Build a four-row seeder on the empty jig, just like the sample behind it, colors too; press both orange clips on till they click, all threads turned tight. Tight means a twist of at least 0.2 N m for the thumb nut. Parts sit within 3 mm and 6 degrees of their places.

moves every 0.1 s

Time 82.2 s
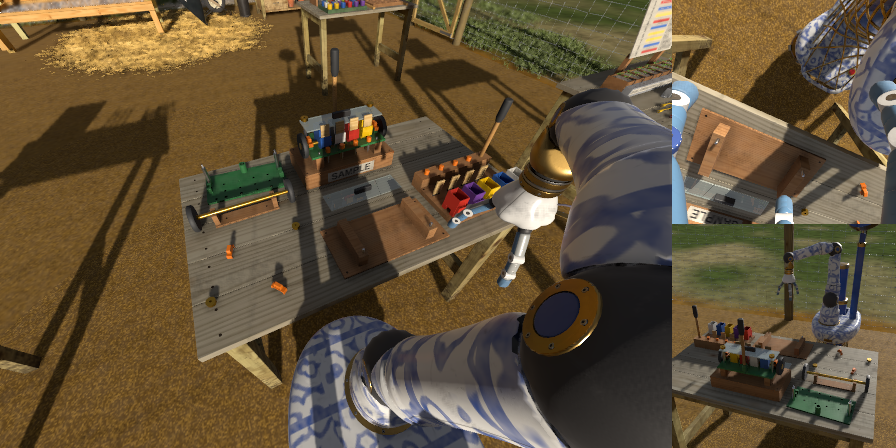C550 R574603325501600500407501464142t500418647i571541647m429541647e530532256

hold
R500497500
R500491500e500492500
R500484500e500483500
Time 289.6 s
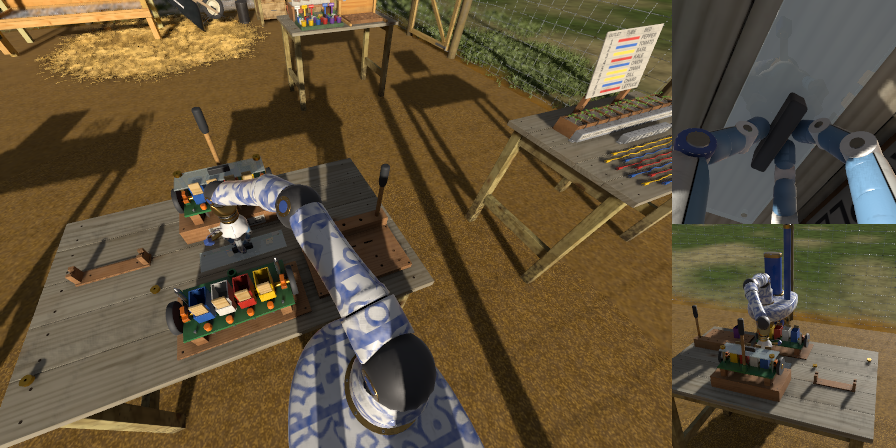C550 R414691387500600501464499593014t500478647i513507646m494505648e477598344

Rt500529484i468482474m531481470
R500497500t500530482i471482473m531480468
R500487498i472483474
R501475495m530479469e508483500
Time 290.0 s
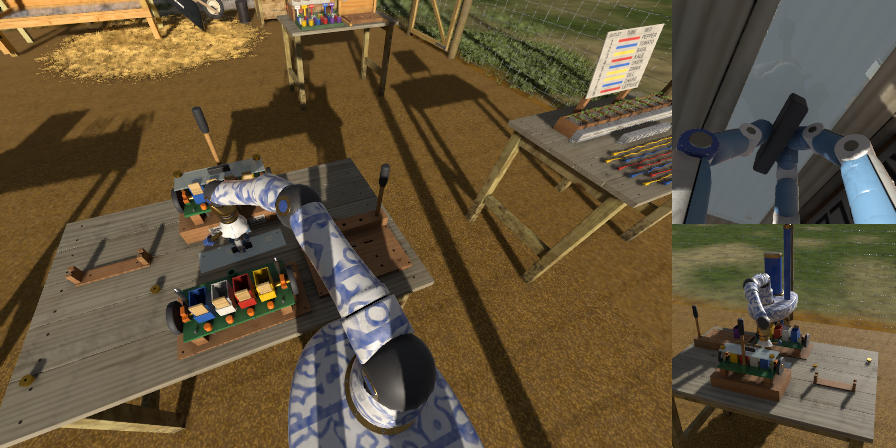C550 R414689386500600501464499593006t500482646i507505643m497505645e477597344

R504463488500501500500t500528483
R507457481500502500500
R508455473500502500500
R509456469500502500500
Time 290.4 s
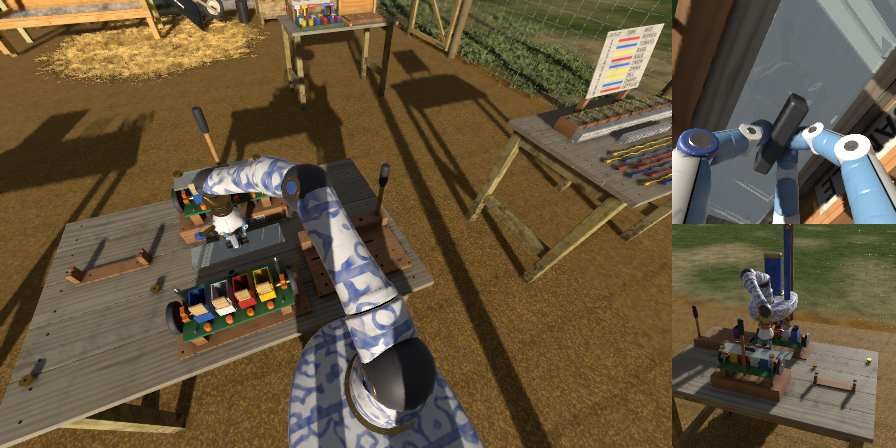C550 R415673379499600501466499594006t500482646i507505643m497505645e483582342

R510459466
R509461464499502500500e517464486
R509464462
R509468459499502499500
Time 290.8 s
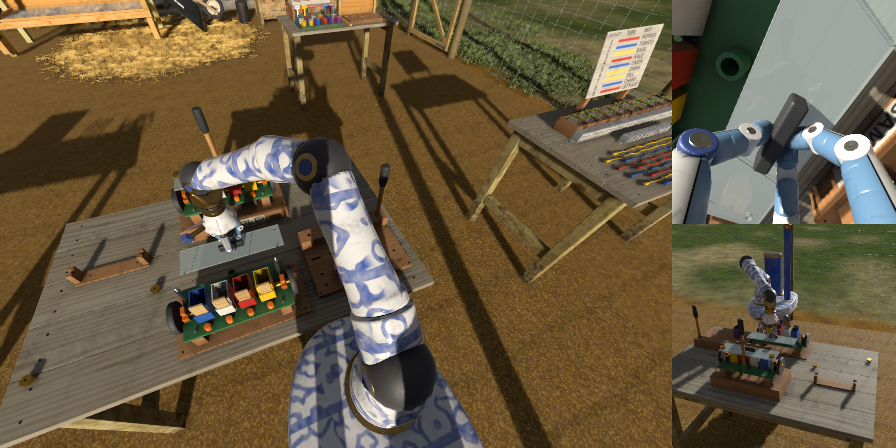C550 R419657364499600502468498595006t500482646i507505643m497505645e491565335

R509476455499502499500
R508484453499502500500
R507491457m529478470
R506497463499501499500e504487488
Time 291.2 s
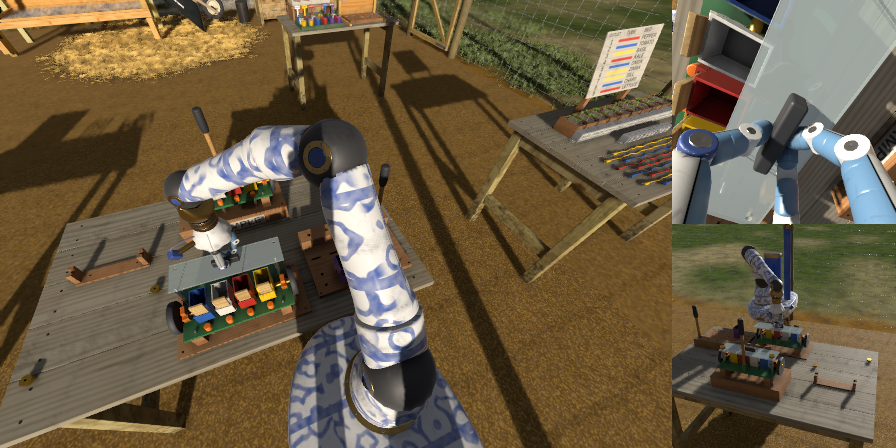C550 R422649346499600502471498596006t500482646i507505643m497505645e495553326

R504500472499501499500
R503501479
R502500488499501500500
R500499495
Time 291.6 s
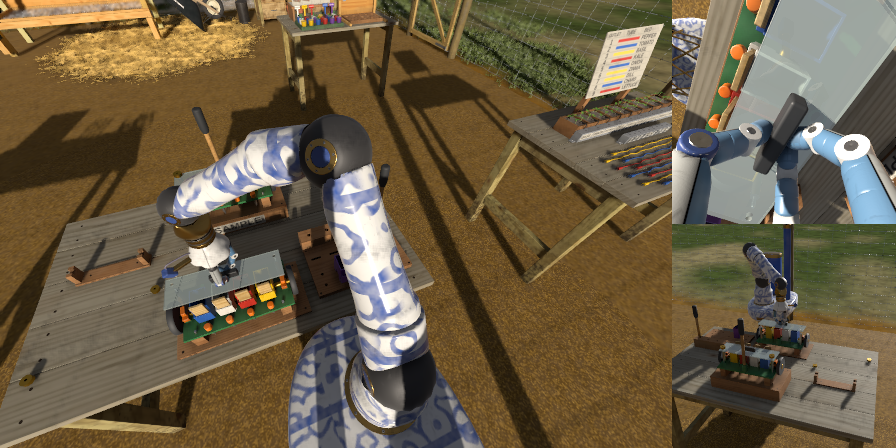C550 R424650336499600501472499596006t500482646i507505643m497505645e496550323

R500499499499500500500
hold
R500500500
R501502501499499500500
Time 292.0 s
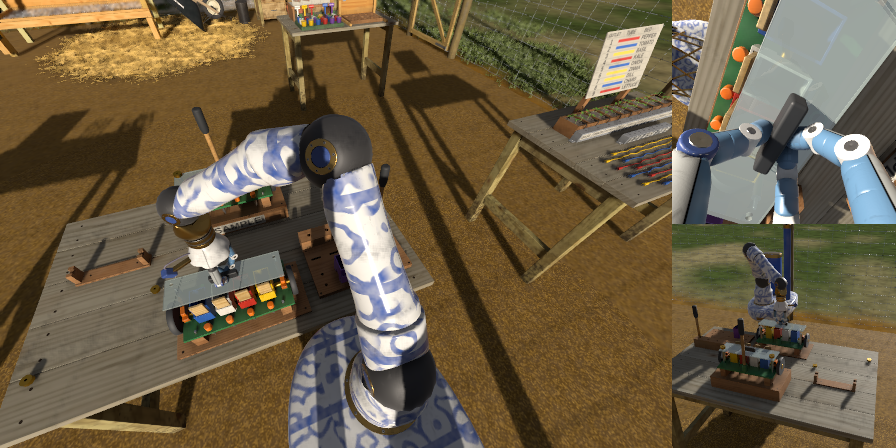C550 R423650336499600500472499596006t500482646i507505643m497505645e496550323

R501504502499498499500
R501504502499497499500
R501505501
R501505500
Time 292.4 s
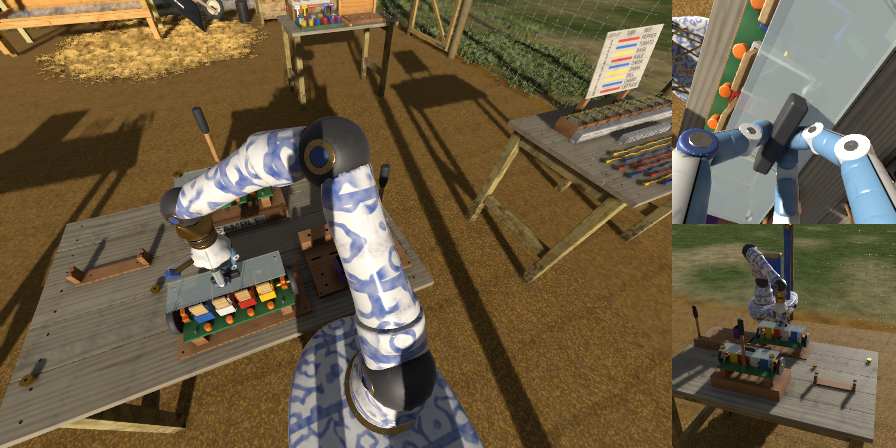C550 R424652337500600499469501595006t500482646i507505643m497505645e495552324

R501505500
R500505500500499500500
R500505500
R500505500
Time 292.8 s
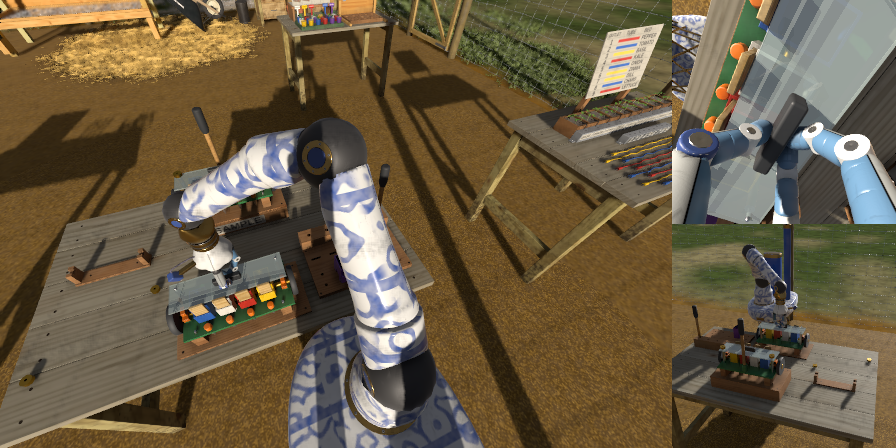C550 R424655337500600499468501595006t500482646i507505643m497505645e494553325

R500504500
R500504500m528478471
R500503500
hold
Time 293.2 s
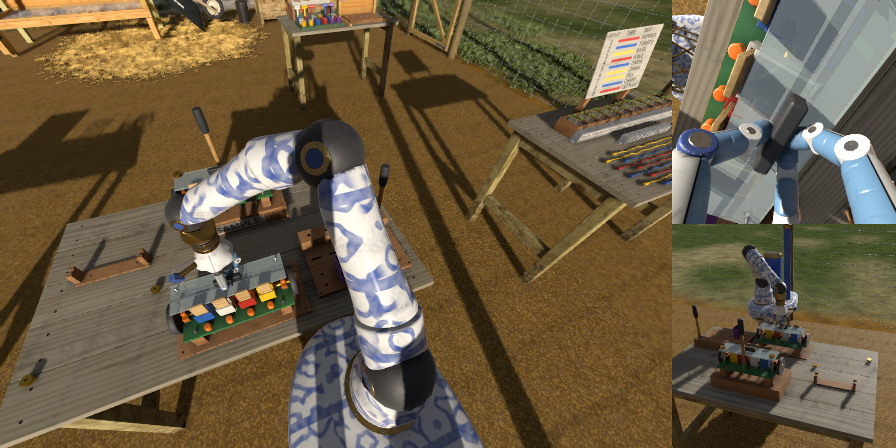C550 R424656337500600499468501595006t500482646i507505643m497505645e494553326

R500499500t500528482m530479469
hold
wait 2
Rt500528483
hold
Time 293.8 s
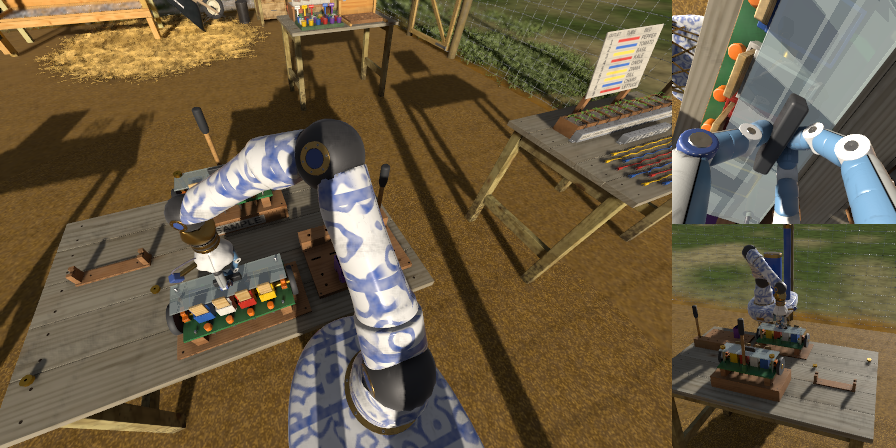C550 R424656337500600499468501595006t500482645i507505643m497505645e494553326

R501500500t500519490i480488485m521485482
R501501500t500505498i495497497m506496496
Rt500499500i501500500m499500500
Rt500499500i501501500m499501500
Rt500499500i501501500m498500500
Rt500498500i501501500m498501500
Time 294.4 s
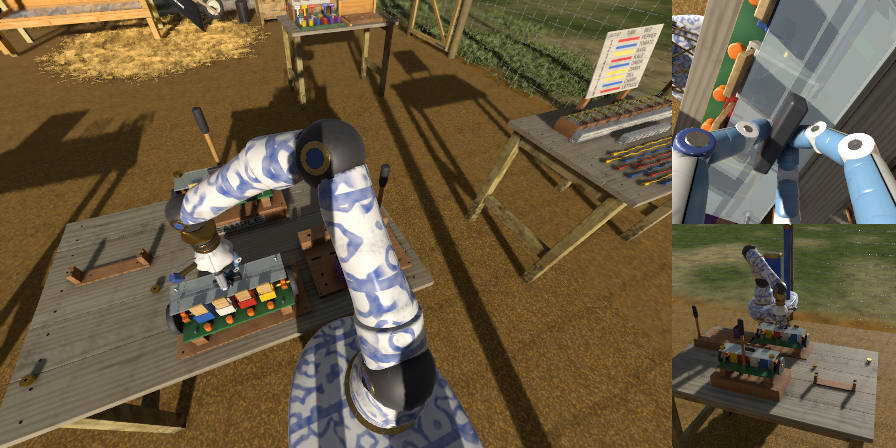C550 R424656337500600499468501595011t500479646i509507644m496507645e494553326

R500498500t500493500i507503501m491504501
R500487500t500491500i509504501m482507500
R503477502500502500500t500495500i507503501m485505500
R513473508500508500500t500494501i509505502m487505501
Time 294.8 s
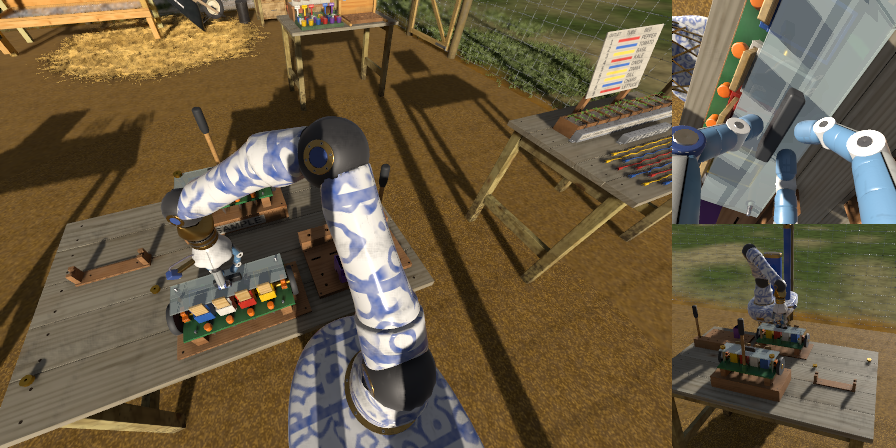C550 R424651337500600499469501595030t500471646i516510645m483512645e496551324

R524475516500512500500t500495500i509505501m492503501
R535479524500513500500t500496500i508504501
R542484529500513500500t500500501e530487491
R545486531500512499500t500503500m498501500e530489492
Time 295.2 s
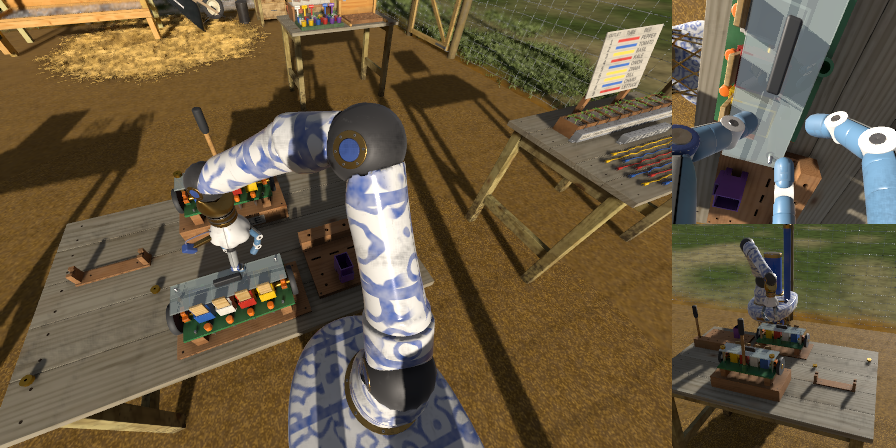C550 R438642346499600500487500599044t500467646i525515646m475515646e506545319

R546487531500511499500e527491492
R545487531500511499500
R545488531500511499500
R544488531500511499500
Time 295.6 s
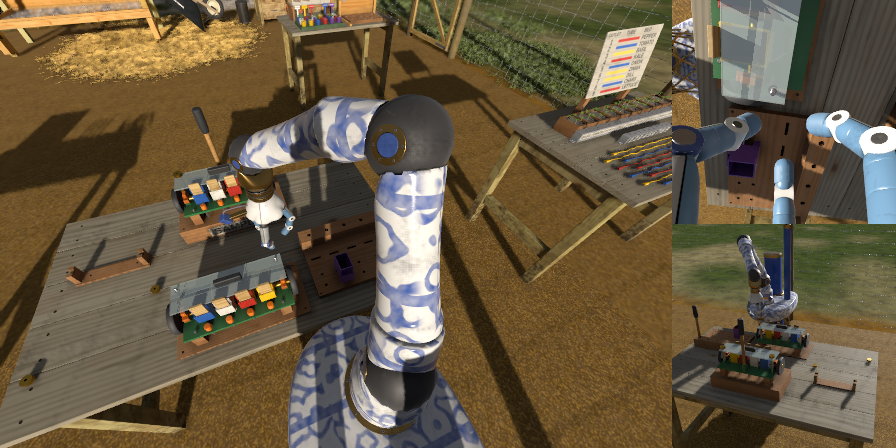C550 R457637359500600500503500600044t500470646i526515646m474515646e517541315

R545487531500511500500
R545486531500511500500
R545487531500512499500e516500499
R544488531500511499500e516502502
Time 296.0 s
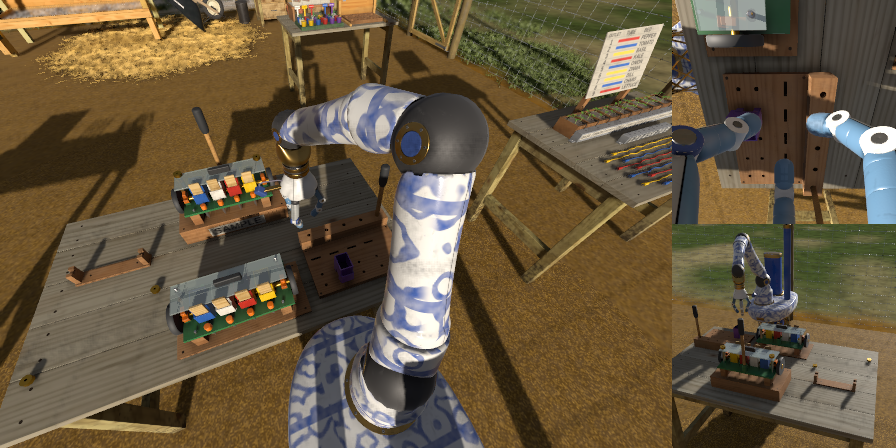C550 R476631372499600500519501598044t500470646i526515646m474515646e524540313

R545488532501511499500e515503503
R545488531501511499500
R545489531500511499500
R545489531500511500500
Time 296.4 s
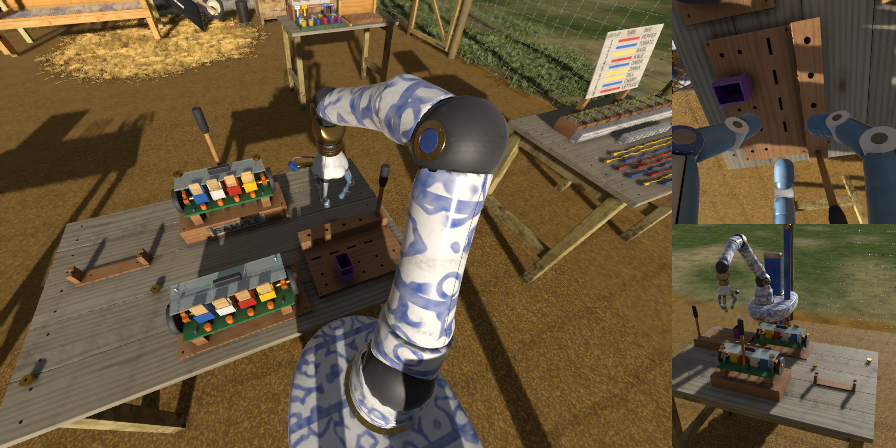C550 R495626385500600500535500594044t500470646i526515646m474515646e530541315

R545489532500511500500
R545488532501511499500
R544489531501511499500
R545490531501511499500e515516518
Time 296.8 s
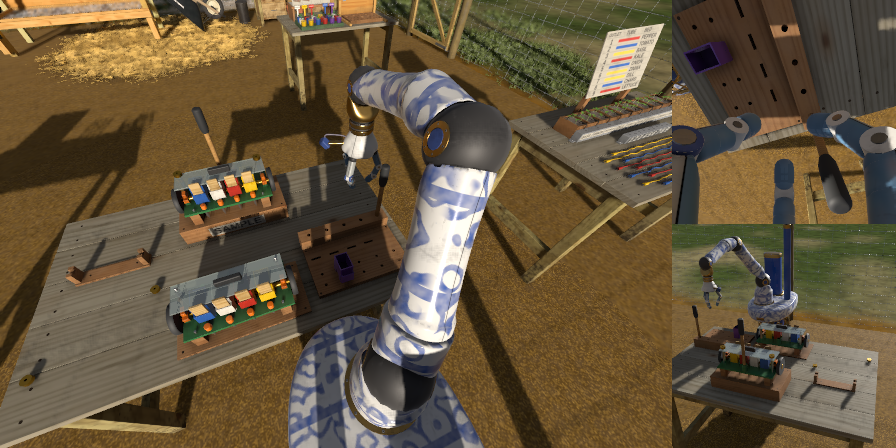C550 R514622398500600500549500587044t500470646i526515646m474515646e535546320

R544491531501510500500
R539493528500509500500
R531495523500508499500
R523497518501506499500
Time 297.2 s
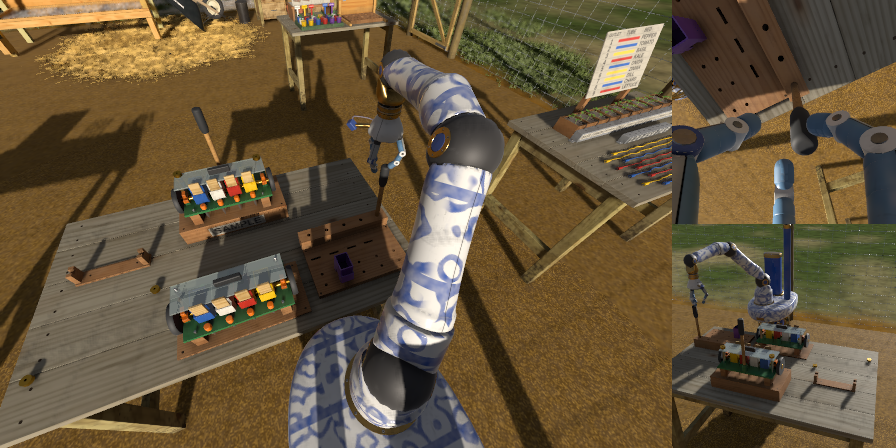C550 R531618409500600500561501579044t500470646i526515646m474515646e540554328

R517498513501504499500
R509499507
hold
hold
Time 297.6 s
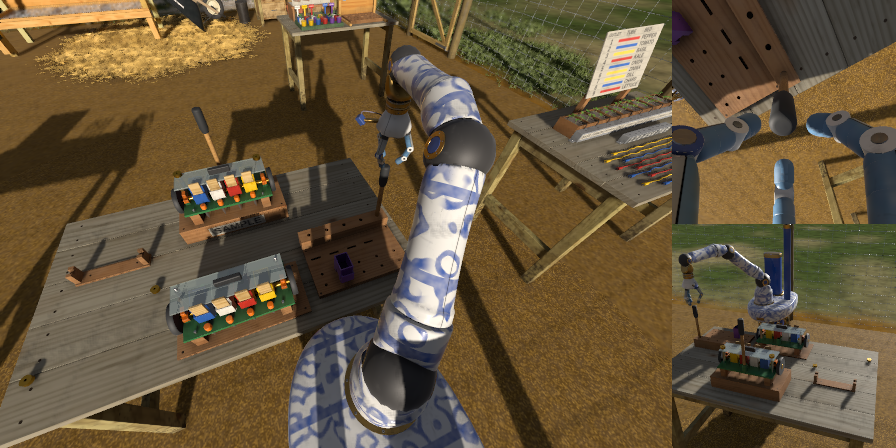C550 R536618413500600500564500577044t500470646i526515646m474515646e540557331

R499500499500501500500
hold
hold
hold
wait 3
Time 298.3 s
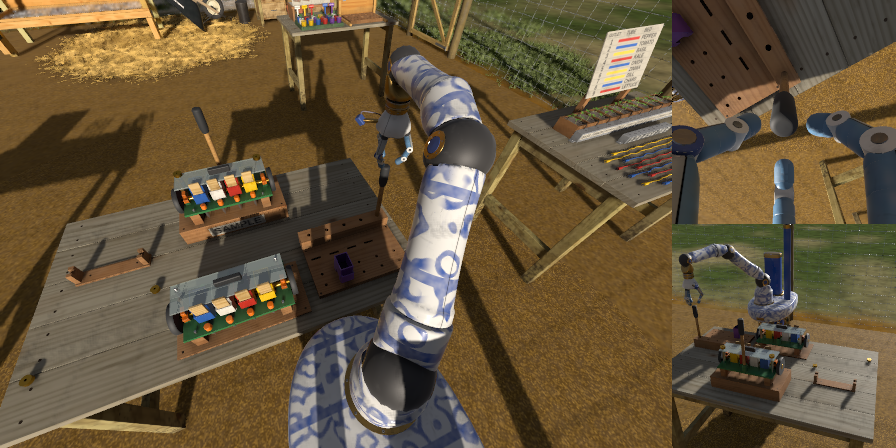C550 R535618413500600500564500577044t500470646i526515646m474515646e540557331

R499508500501499500500
R499516500
R500520500
R500520500t500502500i498499500m502499500
